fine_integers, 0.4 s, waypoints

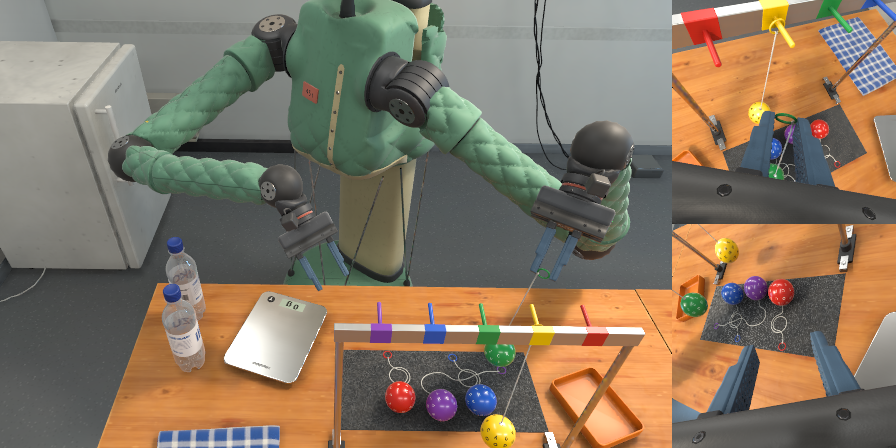R 570 392 208, 13 75 -65, 84 -43 -32, 49. L 464 744 384, 71 6 -70, 10 -99 1, 19. Camera 1118 856 962, -59 -48 -65, -64 76 1
56992,39223,20822,-21043,-10954,-6596,4898,46418,74437,38391,-28674,-1518,-12046,1889

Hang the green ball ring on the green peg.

57994,34669,21293,-21225,-13232,-8934,4897,50450,68782,40003,-27882,-3975,-11378,1547
